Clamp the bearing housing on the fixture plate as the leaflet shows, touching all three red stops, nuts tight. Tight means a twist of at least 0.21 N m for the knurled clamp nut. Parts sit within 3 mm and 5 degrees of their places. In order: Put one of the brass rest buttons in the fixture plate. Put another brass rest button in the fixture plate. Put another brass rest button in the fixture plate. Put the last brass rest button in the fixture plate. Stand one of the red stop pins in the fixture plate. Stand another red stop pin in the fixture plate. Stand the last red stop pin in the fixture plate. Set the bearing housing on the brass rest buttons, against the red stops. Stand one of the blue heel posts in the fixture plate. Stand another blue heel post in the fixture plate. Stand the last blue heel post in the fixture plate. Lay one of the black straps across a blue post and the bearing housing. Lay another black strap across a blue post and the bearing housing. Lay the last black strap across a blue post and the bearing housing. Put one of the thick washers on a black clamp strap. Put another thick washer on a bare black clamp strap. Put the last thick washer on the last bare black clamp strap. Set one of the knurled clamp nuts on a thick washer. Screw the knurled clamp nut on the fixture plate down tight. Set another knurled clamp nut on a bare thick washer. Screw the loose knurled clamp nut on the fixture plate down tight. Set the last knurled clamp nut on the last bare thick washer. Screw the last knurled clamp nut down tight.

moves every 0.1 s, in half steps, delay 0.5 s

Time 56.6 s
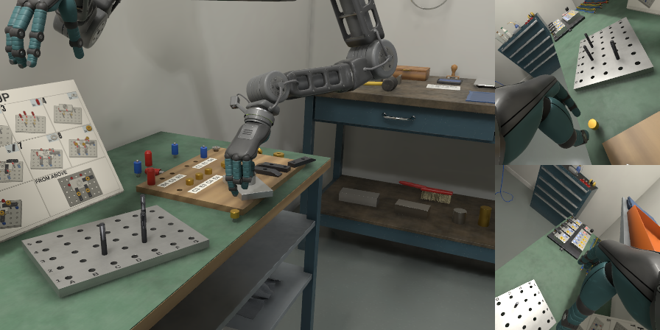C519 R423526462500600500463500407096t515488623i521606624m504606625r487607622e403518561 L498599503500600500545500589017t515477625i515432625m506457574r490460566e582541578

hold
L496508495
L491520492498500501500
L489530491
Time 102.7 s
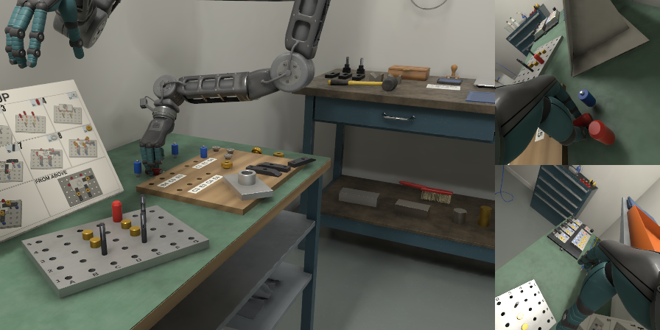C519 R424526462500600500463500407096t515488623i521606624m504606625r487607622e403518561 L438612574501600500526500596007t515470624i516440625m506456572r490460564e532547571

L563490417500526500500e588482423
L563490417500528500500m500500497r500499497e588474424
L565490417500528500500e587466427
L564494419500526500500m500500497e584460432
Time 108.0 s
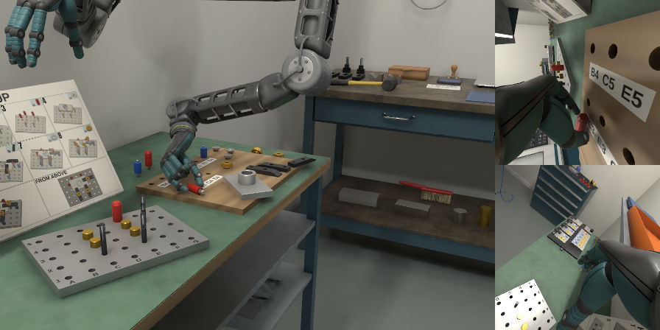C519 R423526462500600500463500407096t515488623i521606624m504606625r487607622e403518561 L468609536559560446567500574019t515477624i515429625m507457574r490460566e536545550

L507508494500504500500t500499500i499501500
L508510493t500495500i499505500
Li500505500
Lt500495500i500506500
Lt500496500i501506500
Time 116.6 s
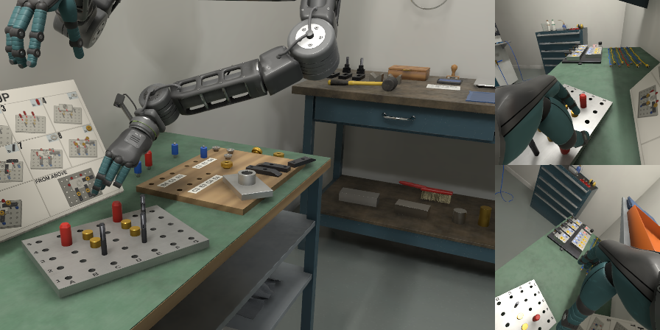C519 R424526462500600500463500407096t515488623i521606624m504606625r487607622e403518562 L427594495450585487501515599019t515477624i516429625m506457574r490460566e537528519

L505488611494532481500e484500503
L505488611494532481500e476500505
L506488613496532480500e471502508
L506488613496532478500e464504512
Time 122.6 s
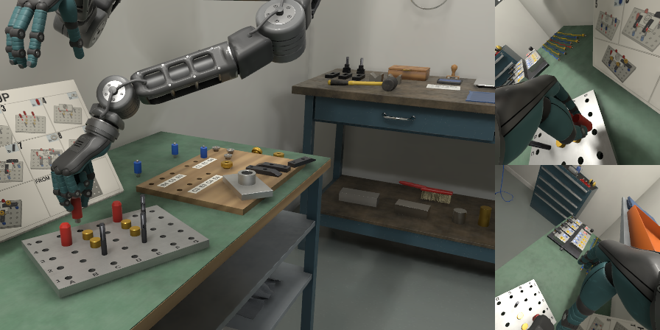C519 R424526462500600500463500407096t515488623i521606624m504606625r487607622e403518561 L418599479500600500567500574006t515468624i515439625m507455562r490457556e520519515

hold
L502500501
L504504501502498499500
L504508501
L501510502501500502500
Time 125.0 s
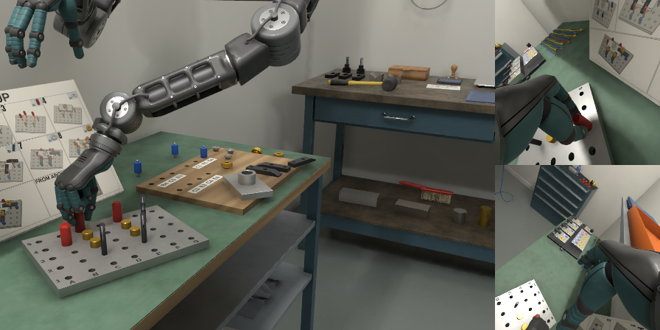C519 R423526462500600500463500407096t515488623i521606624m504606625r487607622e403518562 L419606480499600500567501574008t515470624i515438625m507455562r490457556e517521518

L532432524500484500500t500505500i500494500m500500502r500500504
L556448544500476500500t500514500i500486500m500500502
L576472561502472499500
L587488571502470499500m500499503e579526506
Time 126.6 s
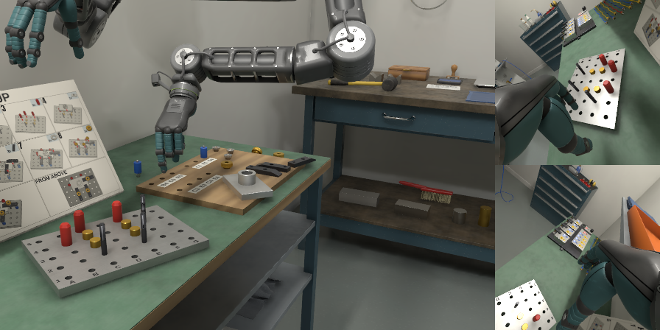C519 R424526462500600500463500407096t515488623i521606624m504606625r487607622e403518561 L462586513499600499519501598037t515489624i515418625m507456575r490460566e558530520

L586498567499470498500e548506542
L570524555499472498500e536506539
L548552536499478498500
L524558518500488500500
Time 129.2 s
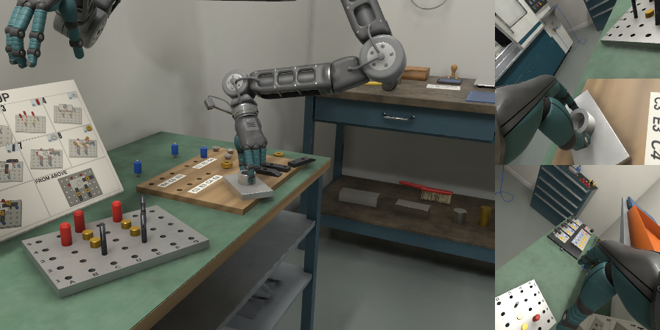C519 R424526462500600500463500407096t515488623i521606624m504606625r487607622e403518561 L502605542500600501469499595025t515481624i515426626m507456574r490460565e580536541

L480442481500510500500m500500497
L465430466500518500500m500500497r500499497e488486464
L448438450500526500500e478484452
L439456439500534500500m500500497r500499498e473482450
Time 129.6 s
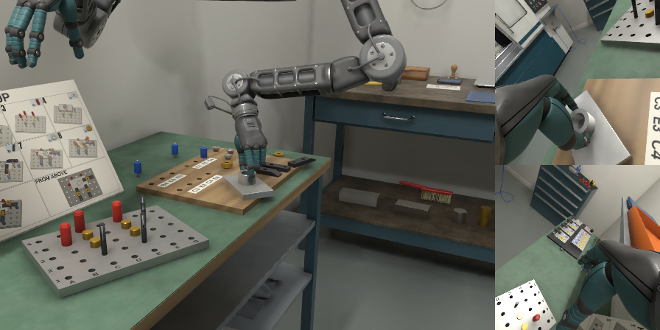C519 R424526462500600500463500407096t515488623i521606624m504606625r487607622e403518561 L502604542500600501469499595023t515480624i515428625m507456570r490460561e580536541

L433472434500538500500e472482452
L430480431500538500500e472480454
L430482431500536500500m500499498r500499499e470478455
L430482431501536502500e471476456
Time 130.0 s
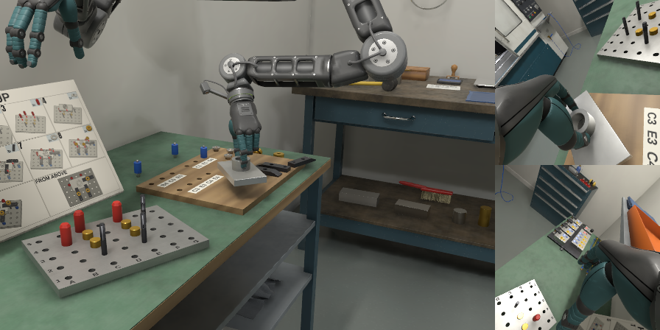C519 R424526462500600500463500407096t515488623i521606624m504606625r487607622e403518561 L497593537500600501478499597023t515480624i515428625m507456566r490459558e579534537

L430482431501536502500e473476458
L430482431501538502500e472476460
L431482433501538502500e470474461
L432482432500536500500e468472461
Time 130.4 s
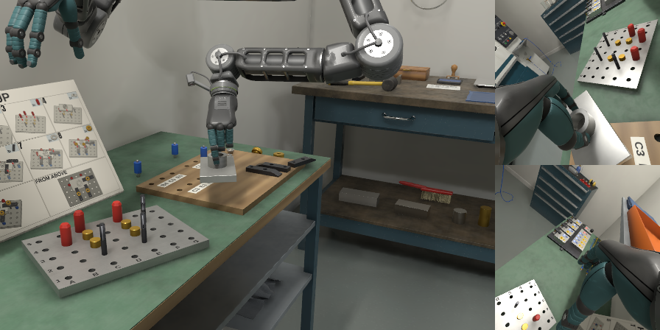C519 R424526462500600500463500407096t515488623i521606624m504606625r487607622e403518561 L483588523501600501504499600023t515480624i515428625m507456564r490459557e573530527

L432482430500536500500e465472464
L430482431501538502500e463470467
L432480430501538502500e461470467
L432480432499536502500e458470469
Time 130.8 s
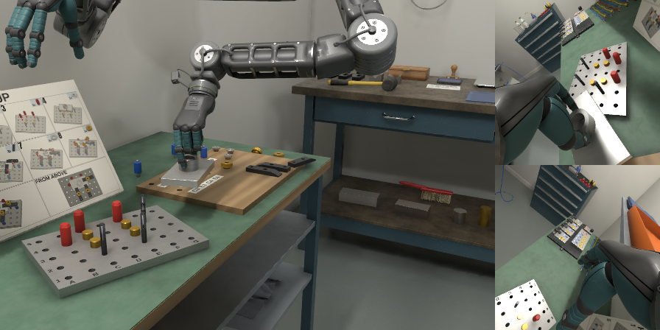C519 R424526462500600500463500407096t515488623i521606624m504606625r487607622e403518561 L468585509501600501531499595024t515480624i515428625m507455562r490458556e567526518

L431482433499536502500e452468470
L431488433501536502500
L438504437500534500500
L449522446500528500500
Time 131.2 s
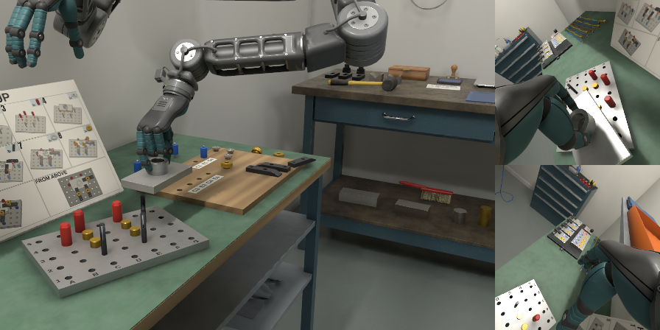C519 R424526462500600500463500407096t515488623i521606624m504606625r487607622e403518561 L454582495501600500556499583024t515480624i515428625m507455562r490458556e560520510

L468534468500518500500
L486534487
L499522498
hold
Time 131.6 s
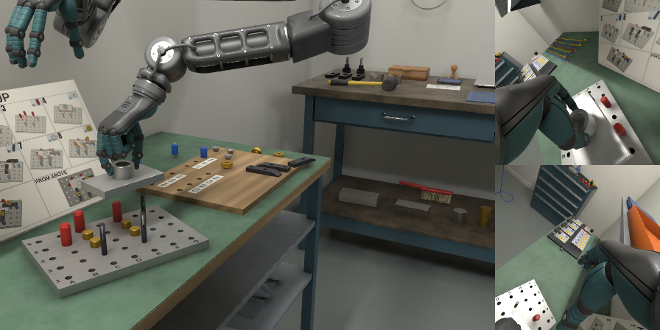C519 R424526462500600500463500407096t515488623i521606624m504606625r487607622e403518561 L439580481501600500575499566024t515480624i515428625m507455562r490458556e549513504

hold
hold
L502504501498504501500
L507510502498508501500
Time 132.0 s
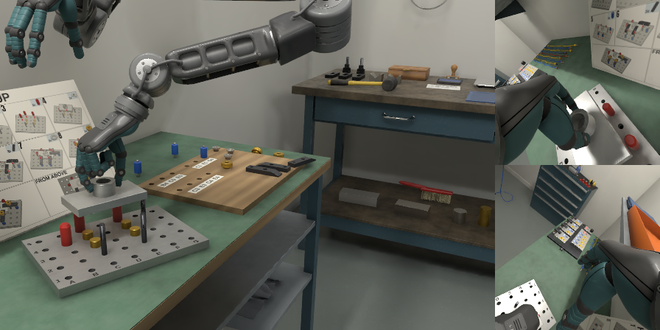C519 R424526462500600500463500407096t515488623i521606624m504606625r487607622e403518561 L434587476501600500582499557024t515480624i515428625m507455562r490458556e540513504

L507520502
L504526499
L499530498
L498530499e487506506
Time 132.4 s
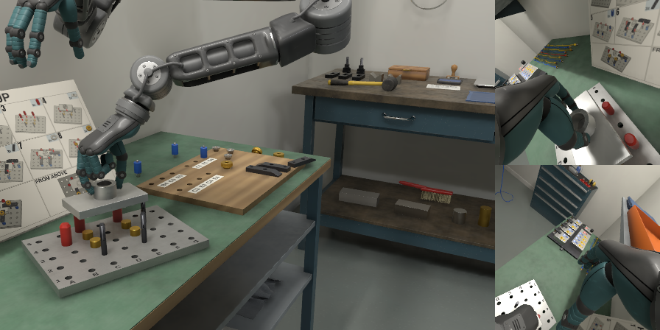C519 R424526462500600500463500407096t515488623i521606624m504606625r487607622e403518561 L434588476501600500582500557024t515480624i515428625m507455562r490458556e540513504

L500530500e487506506
L500528500e490508507
L500520500
L498512501
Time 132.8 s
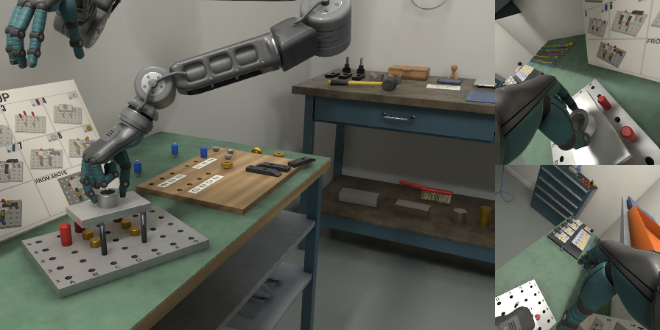C519 R424526462500600500463500407096t515488623i521606624m504606625r487607622e403518561 L435593476501600499584500554024t515480624i515428625m507455562r490458556e541514505

hold
hold
hold
L499498498500502500500
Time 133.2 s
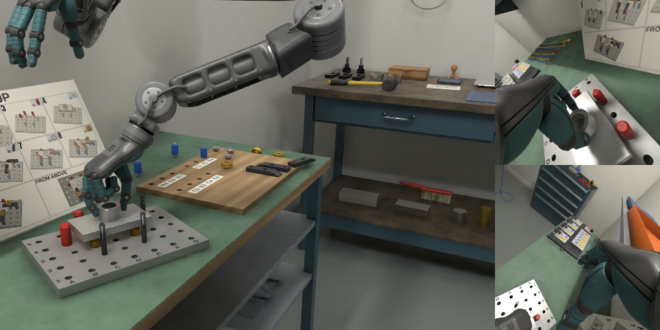C519 R424526462500600500463500407096t515488623i521606624m504606625r487607622e403518562 L435600476501600499584500554024t515480624i515428625m507455562r490458556e538517507

L498498499
L496498499
hold
L496498499500502500500
L496498499
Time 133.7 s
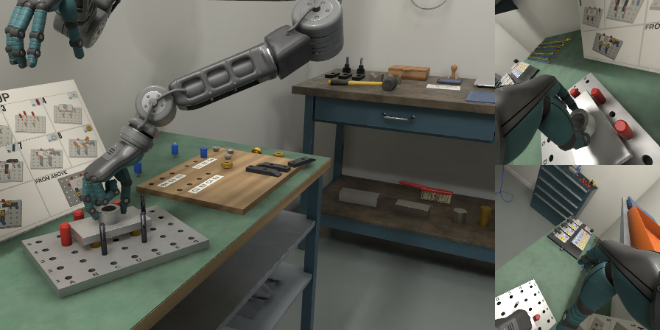C519 R424526462500600500463500407096t515488623i521606624m504606625r487607622e403518562 L435601476500600499584500554024t515480624i515428625m507455562r490458556e537517508

hold
L498498501
hold
hold
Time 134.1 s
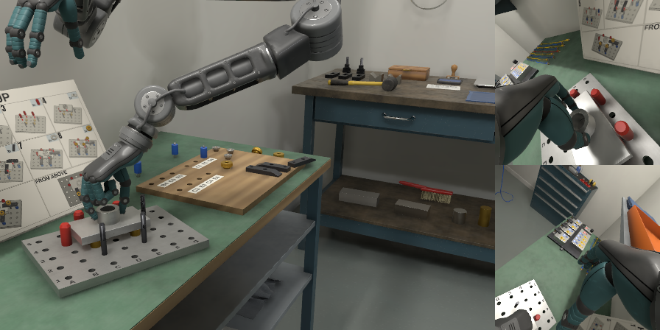C519 R424526462500600500463500407096t515488623i521606624m504606625r487607622e403518562 L434601476501600499585500553024t515480624i515428625m507455562r490458556e537517508

hold
hold
hold
L498498501500498500500
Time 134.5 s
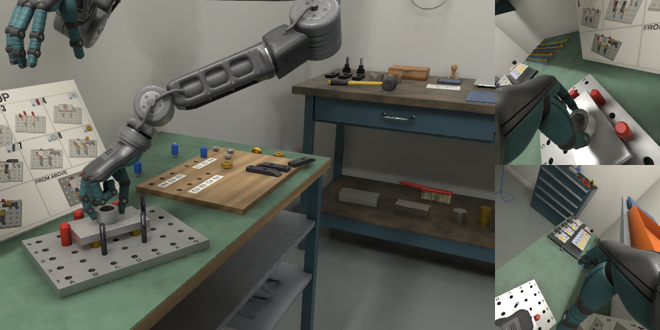C519 R424526462500600500463500407096t515488623i521606624m504606625r487607622e403518562 L434601476501600499585500553024t515480624i515428625m507455562r490458556e536517508

hold
L498498501500498500500
hold
hold
hold
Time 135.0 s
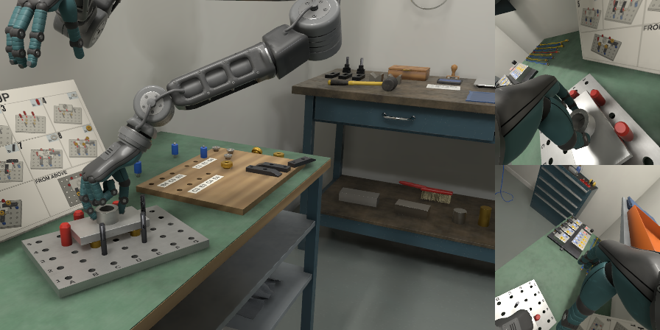C519 R424526462500600500463500407096t515488623i521606624m504606625r487607622e403518562 L434601476501600499585500553024t515480624i515428625m507455562r490458556e536517508

L496498499
hold
hold
hold
hold
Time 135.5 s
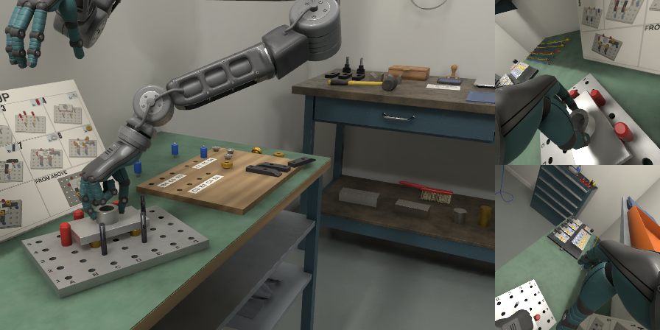C519 R424526462500600500463500407096t515488623i521606624m504606625r487607622e403518562 L434601476501600499584500554024t515480624i515428625m507455562r490458556e536517508

hold
hold
hold
L499498502
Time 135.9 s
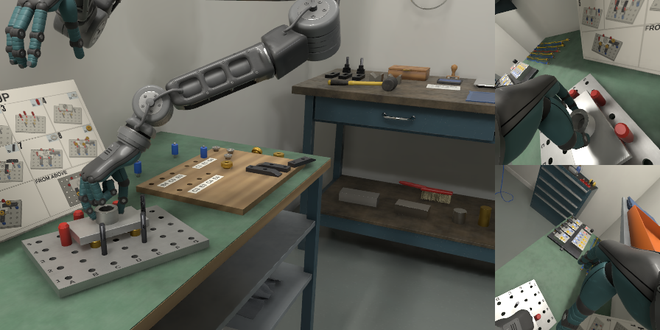C519 R424526462500600500463500407096t515488623i521606624m504606625r487607622e403518562 L433601476501600499584500554024t515480624i515428625m507455562r490458556e536517508

hold
L501498504
hold
hold
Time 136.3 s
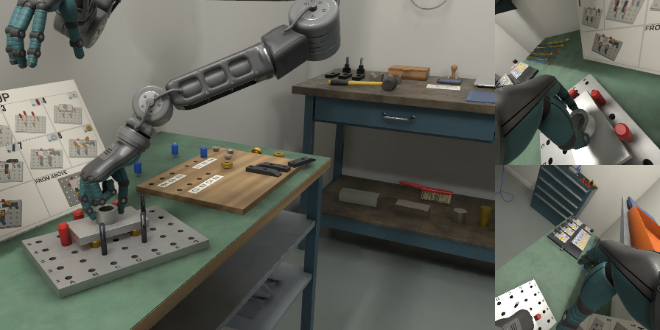C519 R424526462500600500463500407096t515488623i521606624m504606625r487607622e403518562 L433601476501600499584500554024t515480624i515428625m507455562r490458556e536517508

hold
L498500501
hold
L498500499
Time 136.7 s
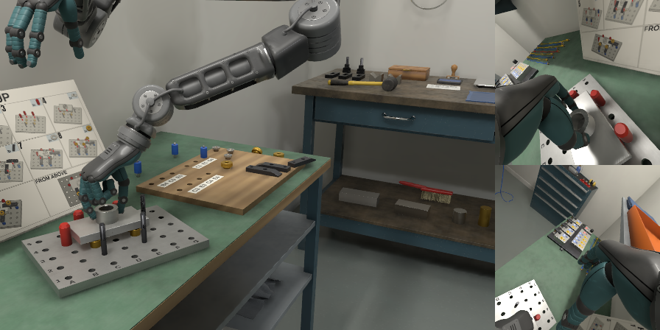C519 R424526462500600500463500407096t515488623i521606624m504606625r487607622e403518562 L433601477501600499584500554023t515480624i515428625m507455562r490458556e536517508

hold
hold
hold
hold
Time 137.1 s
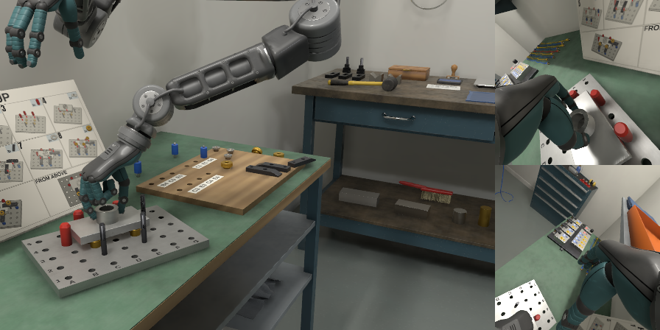C519 R424526462500600500463500407096t515488623i521606624m504606625r487607622e403518561 L433601476501600499584500554023t514480624i515428625m507455562r490458556e536517508

L498500499500498500500
hold
hold
L498500501498498501500
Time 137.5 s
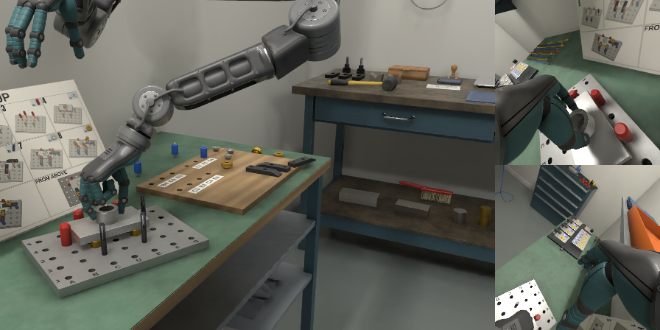C519 R424526462500600500463500407096t515488623i521606624m504606625r487607622e403518562 L433601476501600499584500554024t514480624i515428625m507455562r490458556e536517508

hold
L498500501500498500500
hold
L498500501500498500500
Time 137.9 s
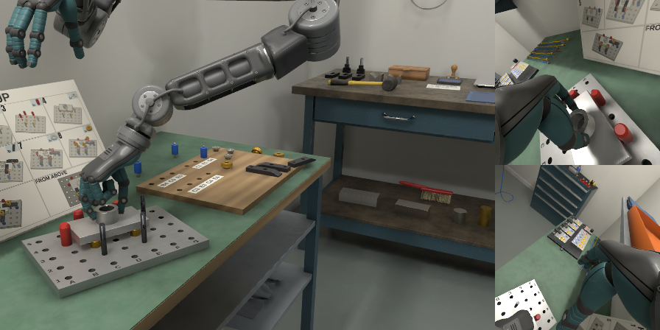C519 R424526462500600500463500407096t515488623i521606624m504606625r487607622e403518562 L433601476501600499584500555024t514480624i515428625m507455562r490458556e536517508

Lt504473493i503525493r500499500
hold
hold
hold
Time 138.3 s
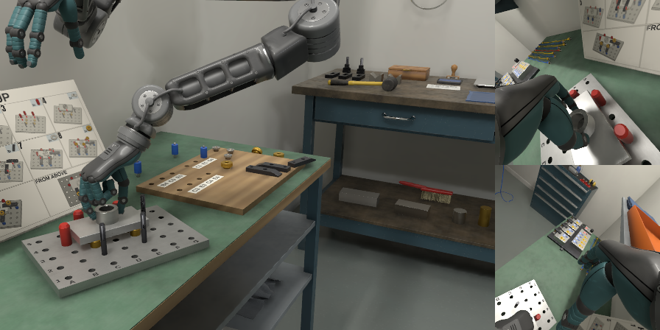C519 R424526462500600500463500407096t515488623i521606624m504606625r487607622e403518562 L433601476501600499583500556024t514480624i515428625m507455562r490458556e536517508

hold
L498500501500498500500
hold
Lt506473493
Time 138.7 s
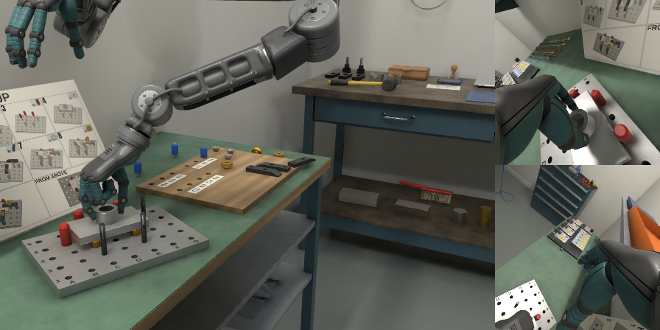C519 R424526462500600500463500407096t515488623i521606624m504606625r487607622e403518562 L433601476501600499583500556024t514480624i515428625m507455562r490457556e536518508

hold
hold
hold
L500500500
L500500500500502500500
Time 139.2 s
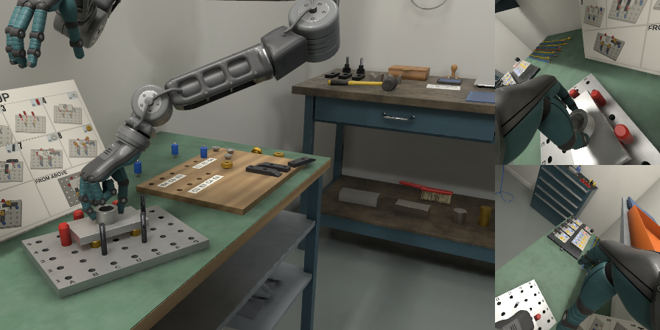C519 R424526462500600500463500407096t515488623i521606624m504606625r487607622e403518562 L433601476501600499583500556024t514480624i515428625m507455562r490457556e536518509

hold
L500500500500502500500
hold
hold
L501500502500500500500
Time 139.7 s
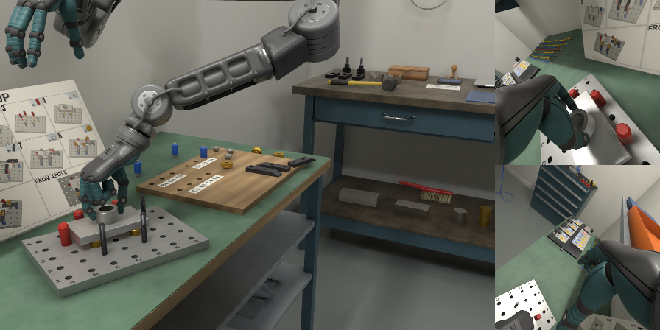C519 R424526462500600500463500407096t515488623i521606624m504606625r487607622e403518562 L433601476501600499583500556024t514480624i515428625m507455562r490457556e536518509

L501500502500502500500
hold
hold
L500500500500500500500
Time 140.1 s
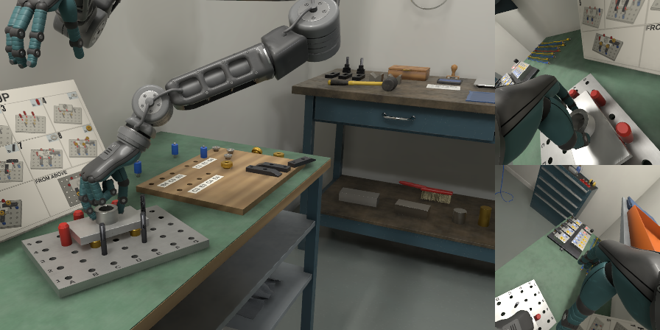C519 R424526462500600500463500407096t515488623i521606624m504606625r487607622e403518562 L433601476501600499584500555024t515480624i515428625m507455562r490457556e536517508

Lt503473492
hold
hold
L500500500500502500500
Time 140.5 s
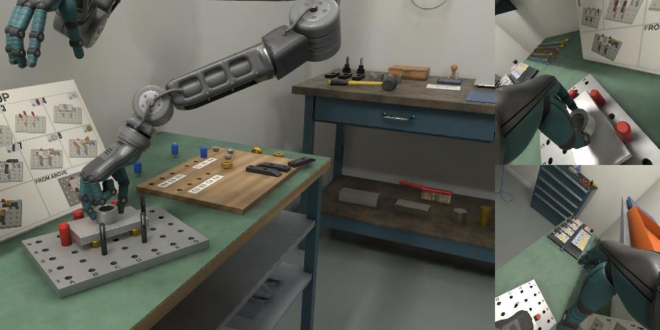C519 R424526462500600500463500407096t515488623i521606624m504606625r487607622e403518562 L433601476501600499584500554023t516480624i515428625m507455562r490457556e536517508

hold
L500500500500502500500
L500500500500502500500
Lt502474493i504526492
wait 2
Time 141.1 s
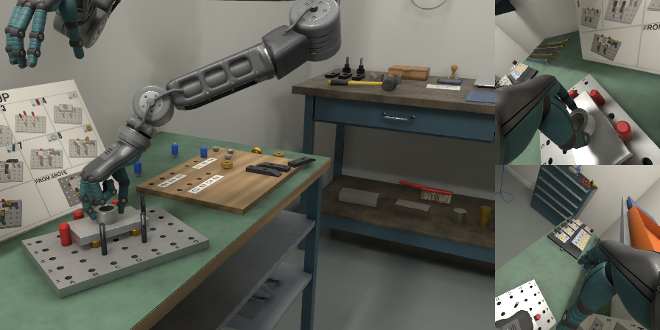C519 R424526462500600500463500407096t515488623i521606624m504606625r487607622e403518562 L433601476501600499585500553023t516480624i514428625m507455562r490457556e536517508

L498500501500502500500
L498500501500504500500
L500500500500506500500
L500500500500506500500
hold
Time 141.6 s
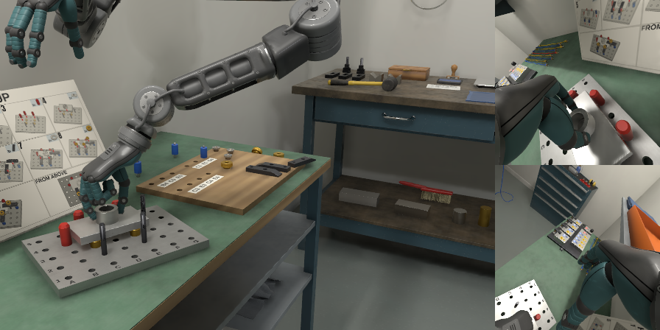C519 R424526462500600500463500407096t515488623i521606624m504606625r487607622e403518562 L433601476501600499586500552023t516480624i514428625m507455562r490457556e536517508

Lt499474493
hold
hold
hold
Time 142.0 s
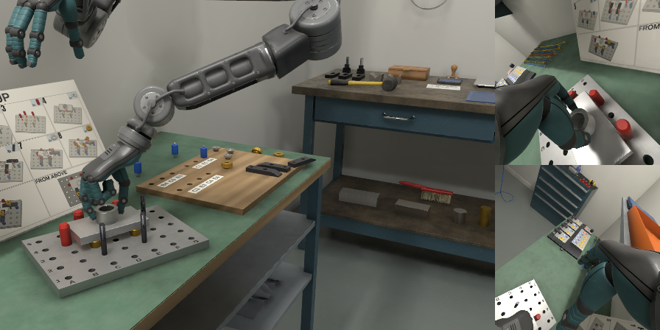C519 R424526462500600500463500407096t515488623i521606624m504606625r487607622e403518562 L433601476501600499587500549023t517480624i514428625m507455562r490457556e536516508

hold
hold
hold
L498500501500498500500
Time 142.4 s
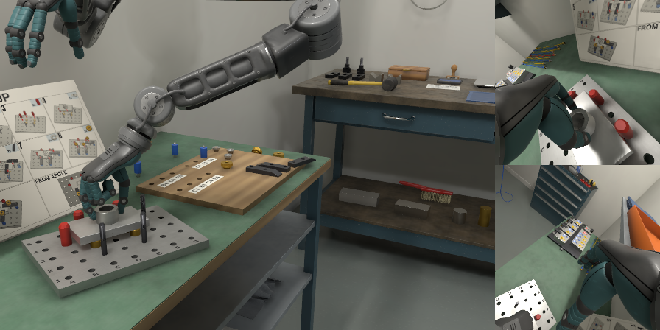C519 R424526462500600500463500407096t515488623i521606624m504606625r487607622e403518562 L433601476501600498587500549023t516480624i514428625m507455562r490457556e536516507

L498500501500496500500
L499500502500496500500
hold
hold
hold
